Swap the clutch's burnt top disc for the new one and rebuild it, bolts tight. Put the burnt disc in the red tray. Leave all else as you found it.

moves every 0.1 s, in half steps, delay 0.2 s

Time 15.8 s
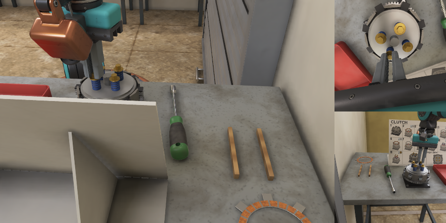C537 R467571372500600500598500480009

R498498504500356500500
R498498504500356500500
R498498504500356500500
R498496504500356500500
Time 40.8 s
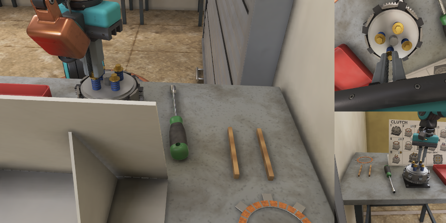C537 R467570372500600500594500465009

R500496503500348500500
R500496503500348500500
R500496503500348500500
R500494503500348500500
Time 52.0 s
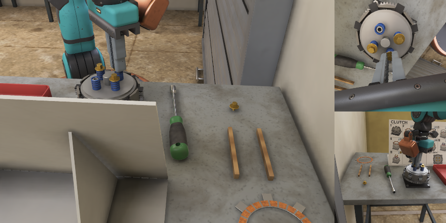C537 R477572381501600500435500576009

R498498501498354501500
R498498501498378501500
R498498501500412500500
R498498501500448500500
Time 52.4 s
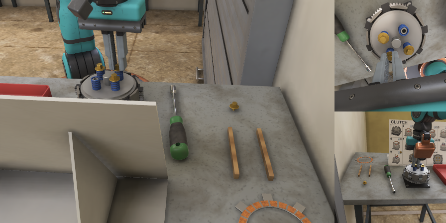C537 R477572381500600500400500506009

hold
hold
hold
hold
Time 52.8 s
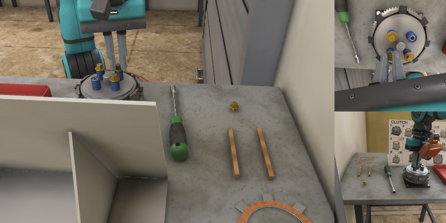C537 R477572381500600500403500477009

hold
R498494501500500500510
R498492501500504500508
R498492501500522500500
R500494503500548500500
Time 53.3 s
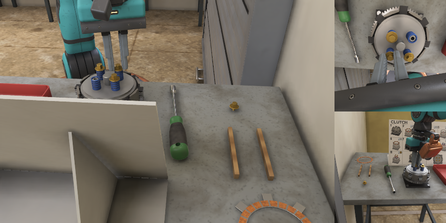C537 R477572381500600500403500476019

R500496503500586500500
R500498503500616500500
R498498501500636500500
R498498501500644500500
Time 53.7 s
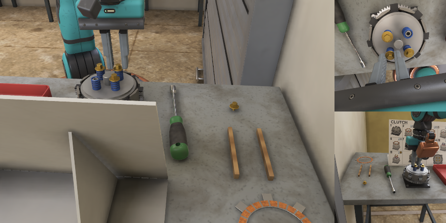C537 R477571381500600500400500505017

R498498501500648500500
R498498501500650500500
R498498501500650500500
R498498501499650498500
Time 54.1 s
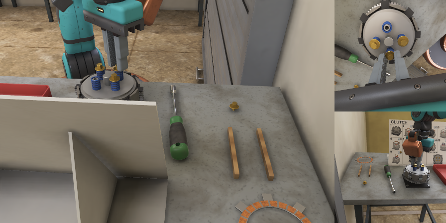C537 R477571381500600500432500574017

R500496503499650498500
R500496503499652498500
R500496503500652500500
R498498501500650500500
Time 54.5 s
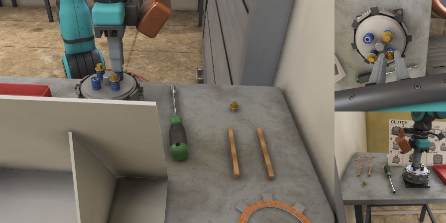C537 R477571381500600500508500600017

R498498501500650500500
R498498501500650500500
R498498501500650500500
R500498503500650500500
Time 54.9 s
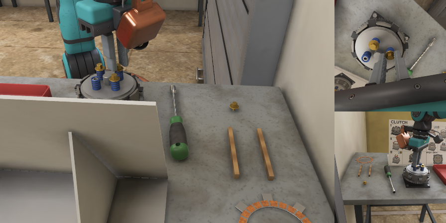C537 R477571381500600500572500570017

R500498503500650500500
R500498503500650500500
R498498501500650500500
R498498501500650500500
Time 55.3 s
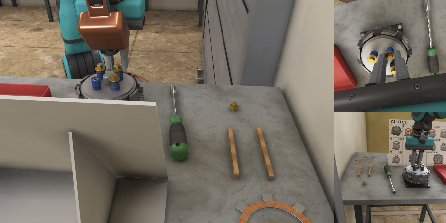C537 R477571381500600500599500485017

R498498501500650500500
R498498501500650500500
R498498501500652500500
R498498501500646500500
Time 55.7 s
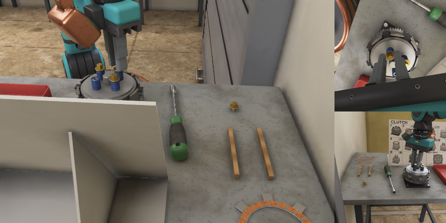C537 R477571381501600500565500424017

R500496503501616502500
R500496503501578502483
R498498501500522500500
R498498501500472500500
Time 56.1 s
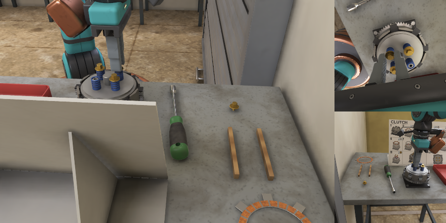C537 R477571381500600500487500401017

R498498501500422500500
R498498501500386500500
R498498501500364500500
R498498501500356500500
